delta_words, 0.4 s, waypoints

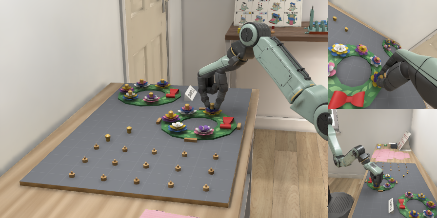R 137 493 1359, -2 100 2, -79 -3 61, 5, tips 19 37 149, 21 71 151, 8 53 87, -13 48 78. Camera 550, -1 35 94, 100 3 0

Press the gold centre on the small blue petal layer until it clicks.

R right 9 up 18 near 7 tipaway 0 open 11t500494500i499509500m500500502r500500501
